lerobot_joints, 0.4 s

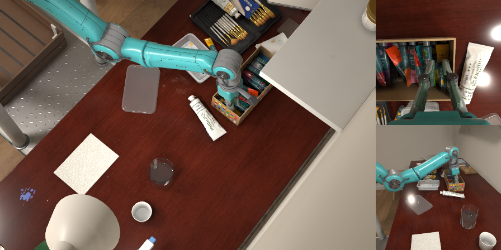R joints -20 38 74 -4 -100 20, 998 234 62, 21 1 -98, -2 -100 -1, 13. Camera 1281 -429 1692, -20 29 -93, 78 63 3
{"j1.pos": -19.7, "j2.pos": 37.9, "j3.pos": 73.8, "j4.pos": -3.5, "j5.pos": -100.1, "j6.pos": 20.1, "grip.pos": 14}

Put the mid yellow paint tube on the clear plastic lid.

{"j1.pos": -19.3, "j2.pos": 37.6, "j3.pos": 74.3, "j4.pos": -0.5, "j5.pos": -99.3, "j6.pos": 20.3, "grip.pos": 14}
